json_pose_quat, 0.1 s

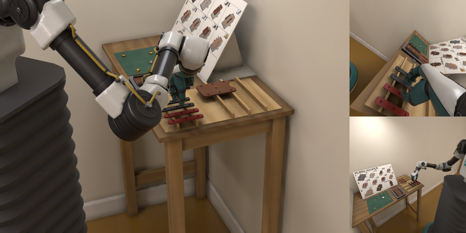R 405 -318 62, 0 0 -100, 68 74 0, 22, tips 15 28 125, 24 65 126, 6 65 126, -10 40 66, -22 39 59. Base. Camera -886 -1052 851, 75 44 -50, 48 -87 -4
{"arm": {"position": [0.405, -0.318, 0.062], "rotation": [0.000, -0.363, -0.932, 0.000], "gripper": 0.022, "thumb": [0.015, 0.028, 0.125], "index": [0.024, 0.065, 0.126], "middle": [0.006, 0.065, 0.126], "ring": [-0.010, 0.040, 0.066], "little": [-0.022, 0.039, 0.059]}, "base": [0.000, 0.000, 0.000]}

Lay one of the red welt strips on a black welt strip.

{"arm": {"position": [0.397, -0.329, 0.051], "rotation": [0.000, -0.359, -0.933, -0.001], "index": [0.024, 0.066, 0.126], "little": [-0.021, 0.039, 0.059]}}
